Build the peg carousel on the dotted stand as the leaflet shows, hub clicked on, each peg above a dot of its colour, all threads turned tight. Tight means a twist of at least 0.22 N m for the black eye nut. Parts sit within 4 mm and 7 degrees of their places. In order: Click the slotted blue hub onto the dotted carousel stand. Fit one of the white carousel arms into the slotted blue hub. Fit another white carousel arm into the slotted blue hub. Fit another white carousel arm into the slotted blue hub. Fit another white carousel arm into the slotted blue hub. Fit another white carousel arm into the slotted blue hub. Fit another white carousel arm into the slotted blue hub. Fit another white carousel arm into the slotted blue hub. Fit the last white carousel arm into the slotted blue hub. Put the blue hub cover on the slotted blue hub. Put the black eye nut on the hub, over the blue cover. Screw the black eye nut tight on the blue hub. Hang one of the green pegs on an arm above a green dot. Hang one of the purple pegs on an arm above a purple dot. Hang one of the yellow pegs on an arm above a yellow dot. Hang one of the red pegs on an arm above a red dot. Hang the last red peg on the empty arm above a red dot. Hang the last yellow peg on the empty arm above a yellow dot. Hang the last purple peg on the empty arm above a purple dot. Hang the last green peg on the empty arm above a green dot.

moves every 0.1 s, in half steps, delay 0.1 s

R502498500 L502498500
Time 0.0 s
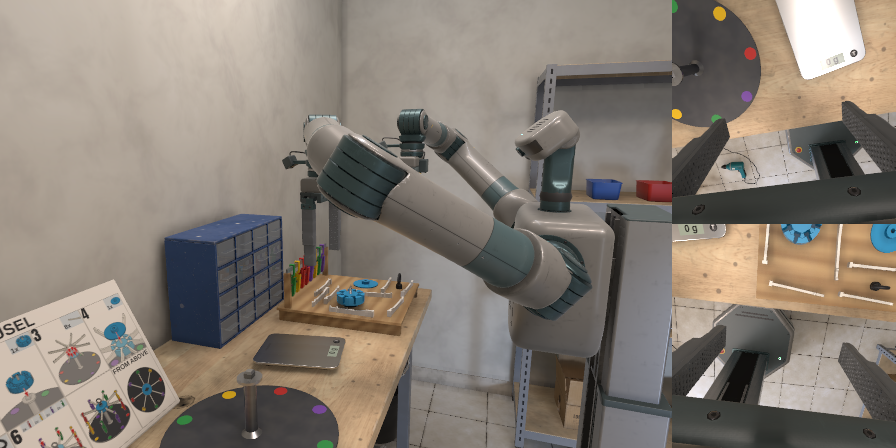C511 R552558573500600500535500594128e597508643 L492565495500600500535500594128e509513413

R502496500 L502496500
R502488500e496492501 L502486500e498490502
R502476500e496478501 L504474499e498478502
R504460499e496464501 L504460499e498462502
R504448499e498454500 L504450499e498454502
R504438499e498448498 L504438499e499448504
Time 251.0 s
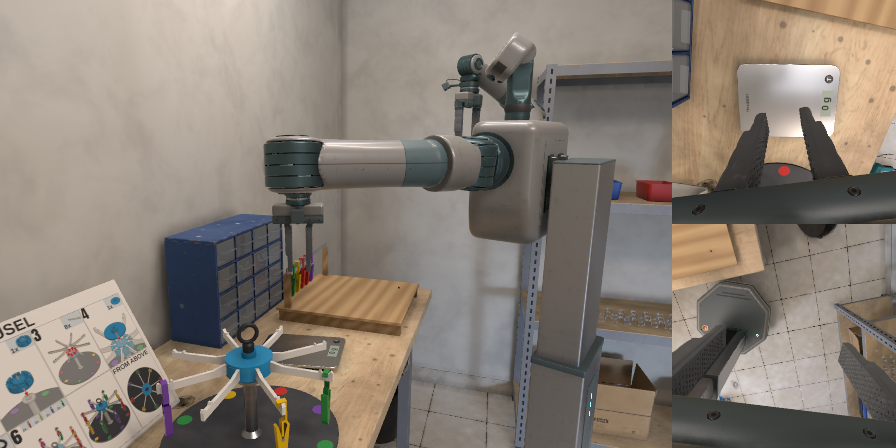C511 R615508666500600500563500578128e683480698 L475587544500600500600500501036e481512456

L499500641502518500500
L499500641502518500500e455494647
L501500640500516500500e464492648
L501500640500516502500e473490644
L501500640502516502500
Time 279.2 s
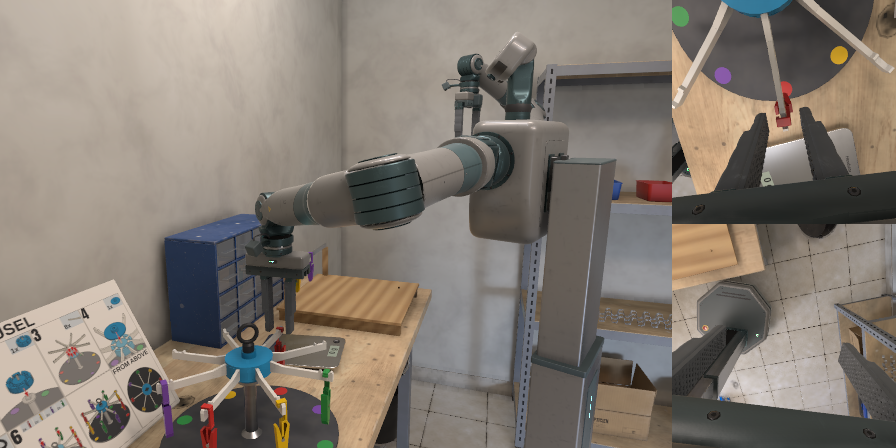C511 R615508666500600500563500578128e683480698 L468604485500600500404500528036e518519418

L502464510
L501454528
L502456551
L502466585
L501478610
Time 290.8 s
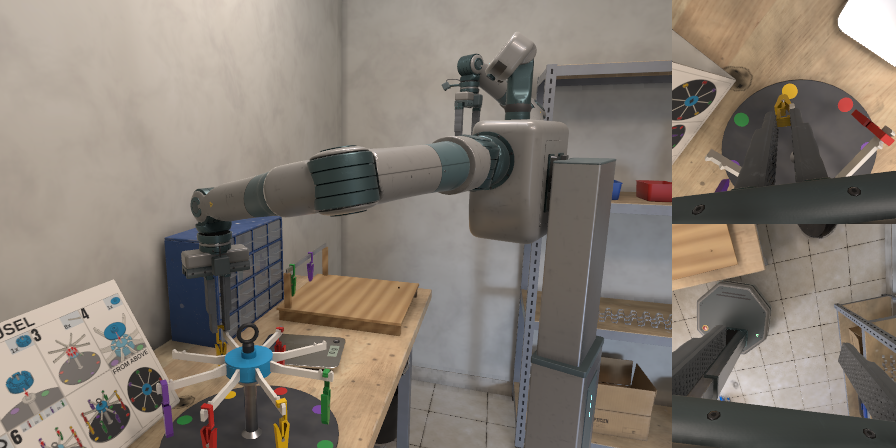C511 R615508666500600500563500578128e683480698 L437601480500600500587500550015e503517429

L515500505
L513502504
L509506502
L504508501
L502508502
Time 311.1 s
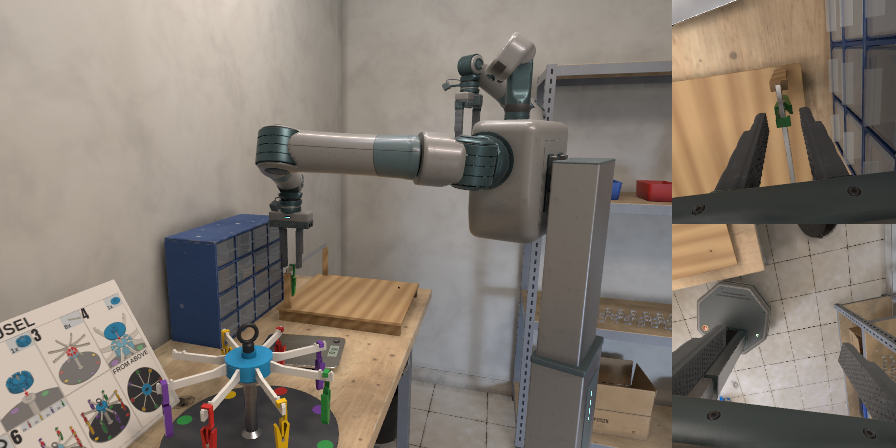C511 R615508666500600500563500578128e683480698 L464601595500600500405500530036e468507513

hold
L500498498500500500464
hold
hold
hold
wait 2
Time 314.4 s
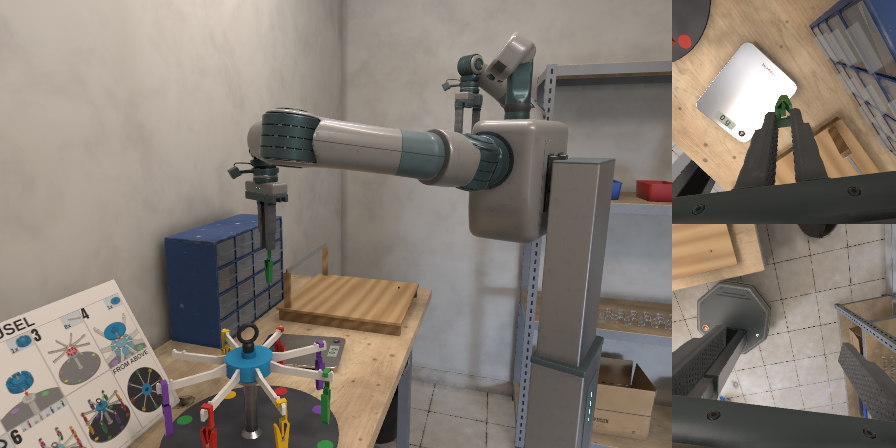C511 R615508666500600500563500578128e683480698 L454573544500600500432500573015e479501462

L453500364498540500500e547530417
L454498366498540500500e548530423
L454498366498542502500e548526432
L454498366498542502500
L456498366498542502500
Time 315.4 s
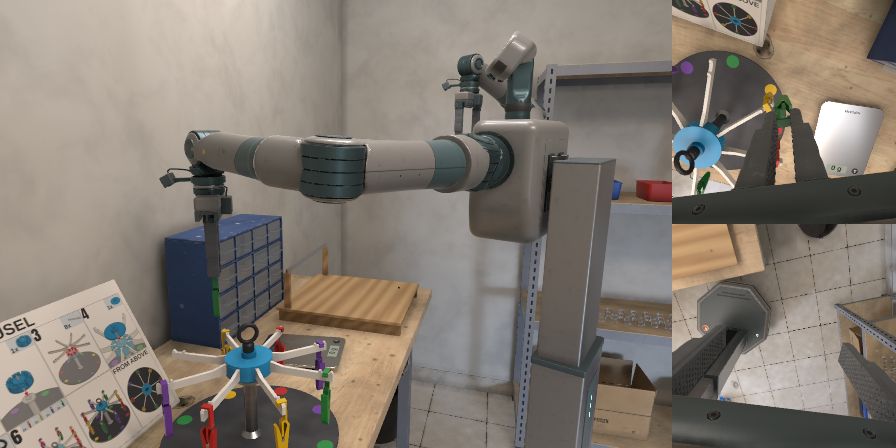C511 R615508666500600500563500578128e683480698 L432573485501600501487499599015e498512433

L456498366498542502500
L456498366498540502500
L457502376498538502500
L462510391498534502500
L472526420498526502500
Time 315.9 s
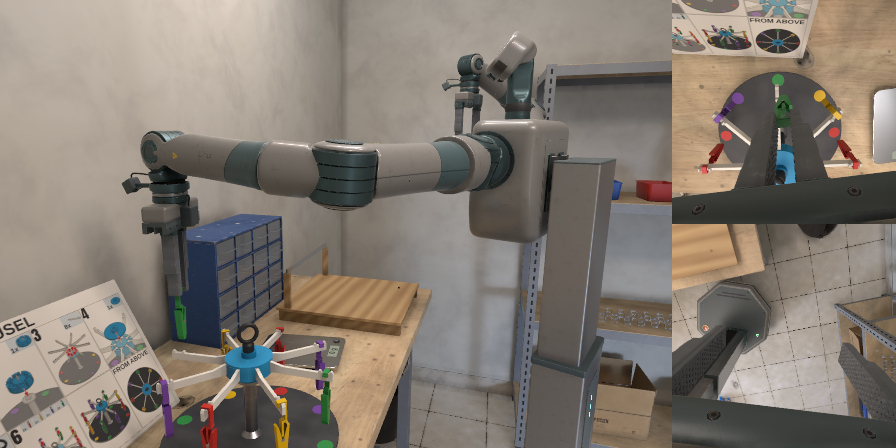C511 R615508666500600500563500578128e683480698 L423574458501600501516499599015e502514429

L483546452496516503500
L494570481496508501500
L501592504
L505600515
L508594519
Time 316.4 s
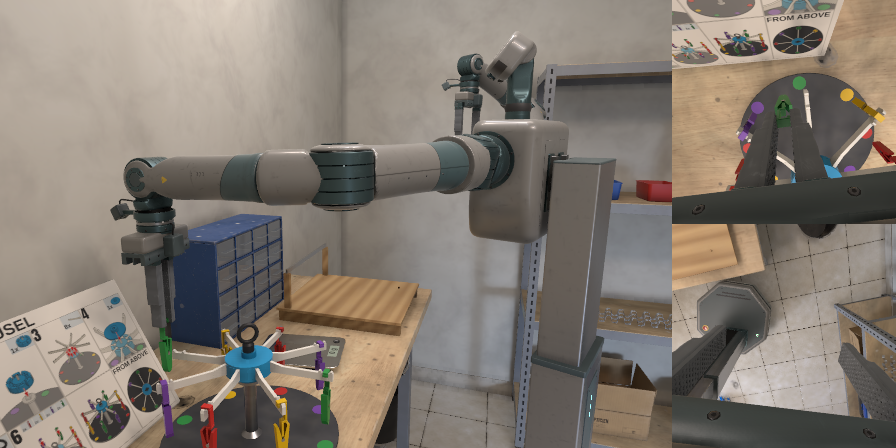C511 R615508666500600500563500578128e683480698 L420585450501600499526500597015e502515430

L507576515
L508556511502500502500
L505534507
L505516505
hold
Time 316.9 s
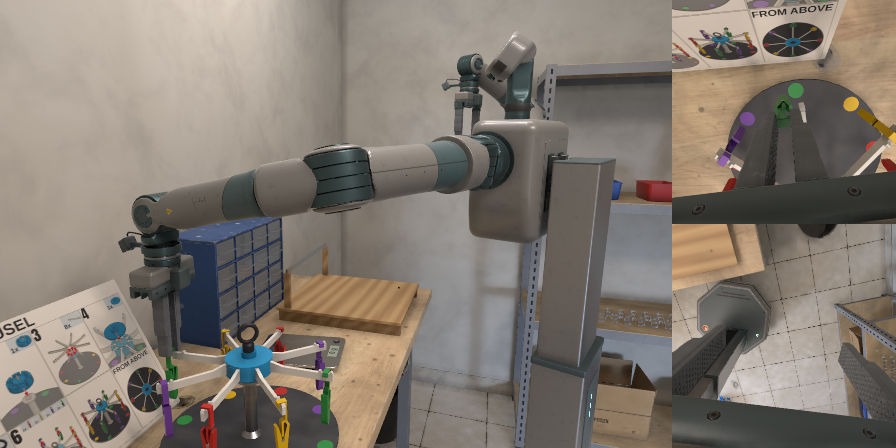C511 R615508666500600500563500578128e683480698 L420601453500600500526500597015e501516431

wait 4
L504496501
hold
hold
L504496501
hold
hold
L503496504
L503496507
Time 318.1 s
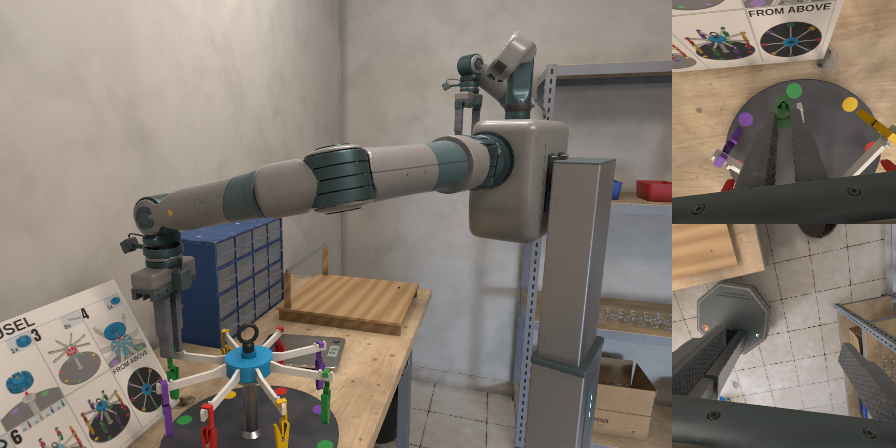C511 R615508666500600500563500578128e683480698 L421602453500600500526500597015e501516431

L506498509
L506498511
L508498511
L506498511
L506498511
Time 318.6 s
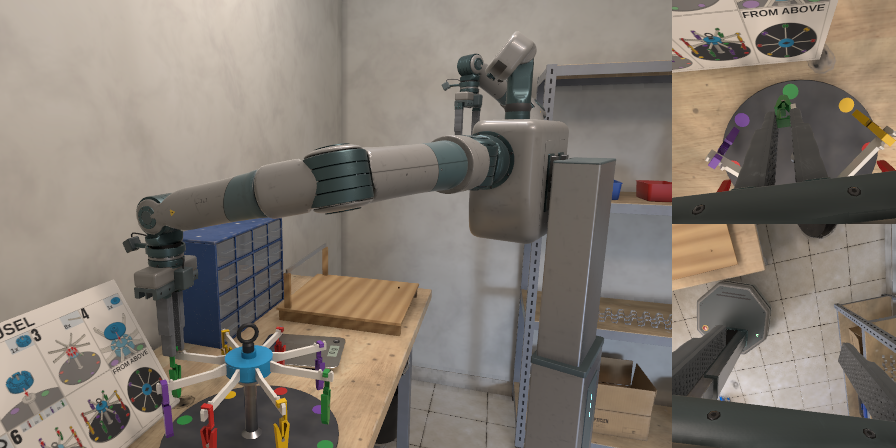C511 R615508666500600500563500578128e683480698 L421602455500600500526500597015e501516431

L507498513
L507496513
L507496513
L506498509500498500500
L505502505
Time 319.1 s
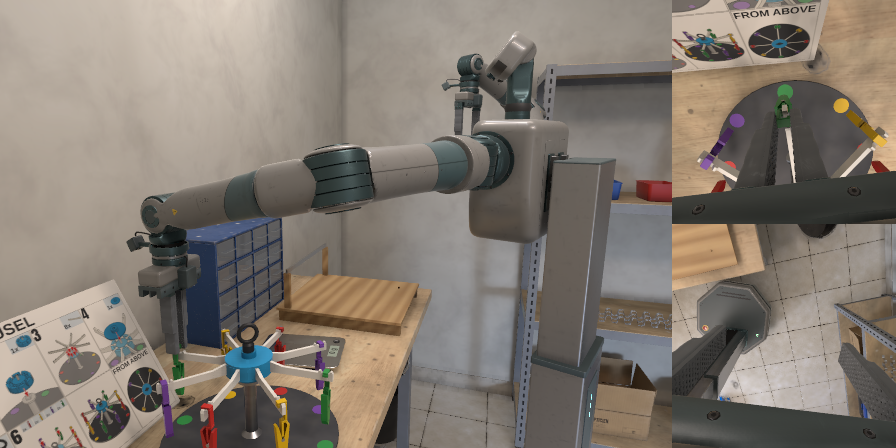C511 R615508666500600500563500578128e683480698 L422602458500600500526500597015e501516431

L505506503
L504508501
L504508499
L504508499
L504506499
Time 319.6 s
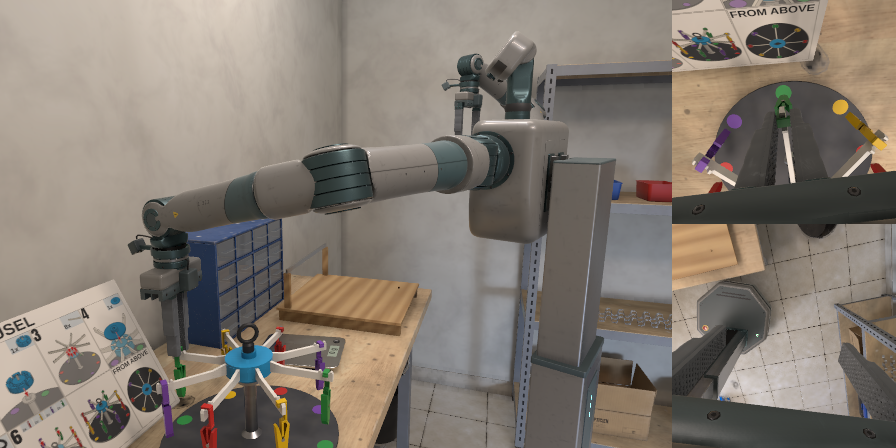C511 R615508666500600500563500578128e683480698 L422603458500600500525500597015e501516431

hold
hold
hold
L502498502500500500540
L502498502500500500540
L502496500500500500540
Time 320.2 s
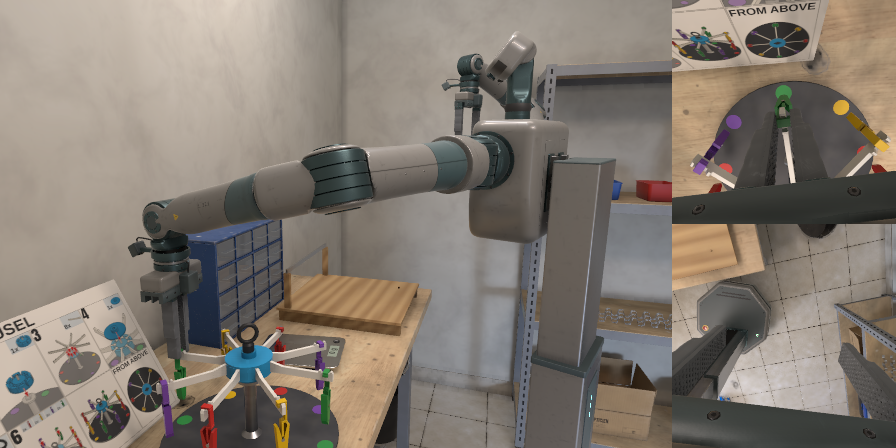C511 R615508666500600500563500578128e683480698 L422605458500600500525500597017e500516431

L502496500500500502522
hold
hold
L504494499
L504478499
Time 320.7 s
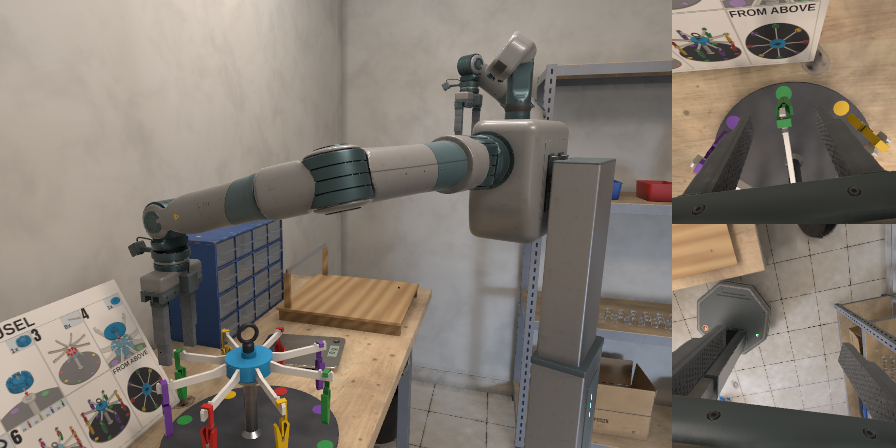C511 R615508666500600500563500578128e683480698 L422604458500600500525500597070e501516431

L504456501
L507424503
L513400504
L530392508
L552394516
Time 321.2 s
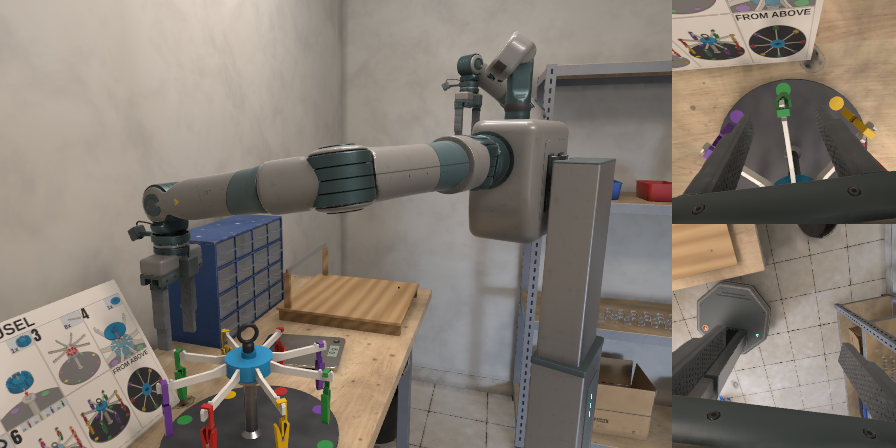C511 R615508666500600500563500578128e683480698 L423594459499600500525500597070e503515429

L576402524
L593408529
L600412531e545514469
L600414531e536516475
L591422529
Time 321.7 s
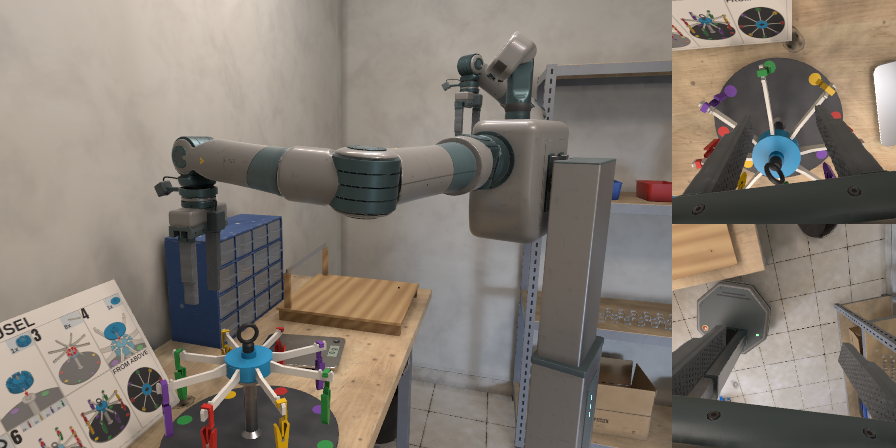C511 R615508666500600500563500578128e683480698 L437574463499600500525500597070e512516422

L580434523
L563452518
L545466514
L528480509
hold
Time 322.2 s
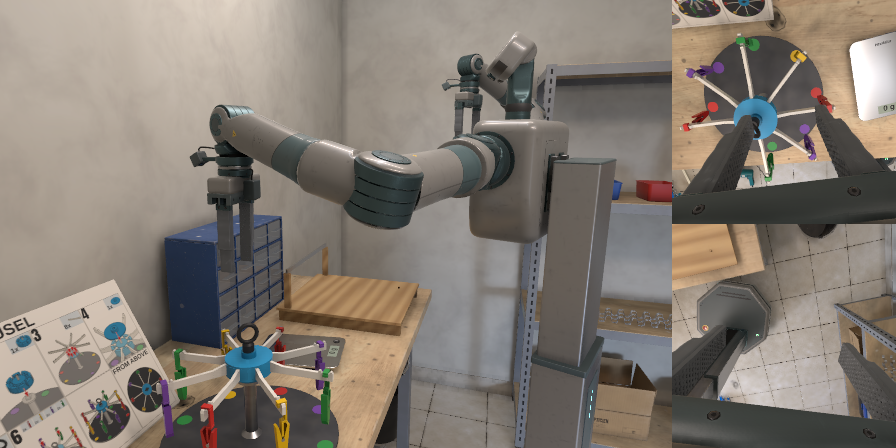C511 R615508666500600500563500578128e683480698 L452562468499600500525500597070e517519418

L506494501
hold
hold
hold
hold
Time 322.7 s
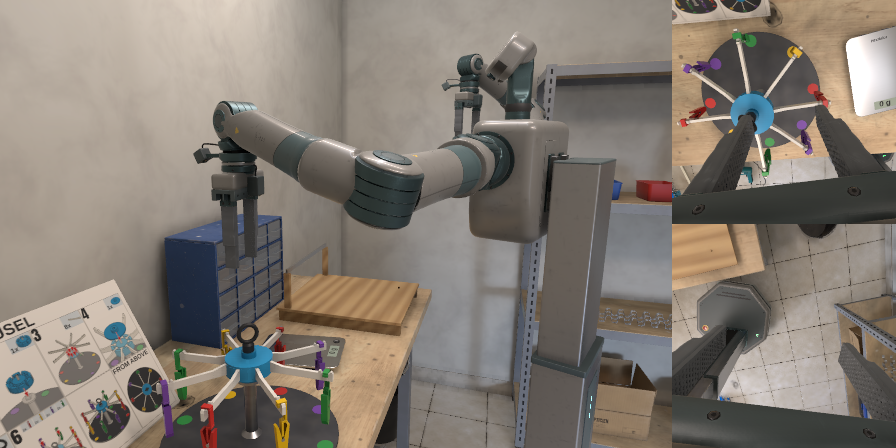C511 R615508666500600500563500578128e683480698 L453560468500600500525500597070e517519418

hold
hold
hold
hold
hold
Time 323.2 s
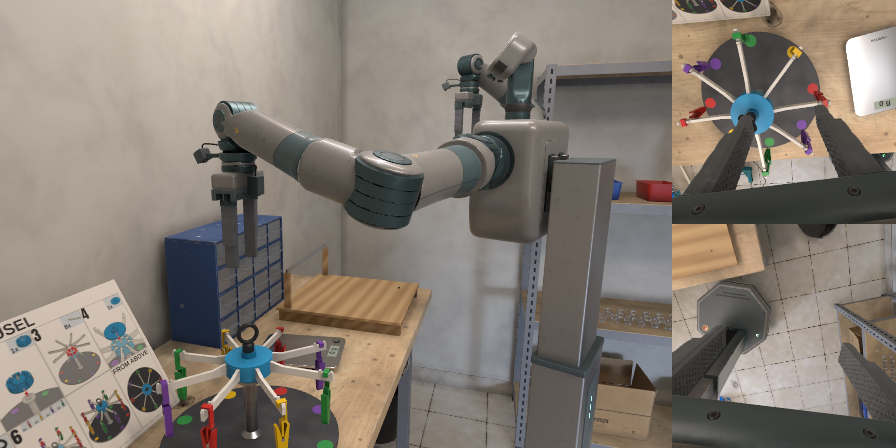C511 R615508666500600500563500578128e683480698 L453560468500600500525500597070e517519418

done
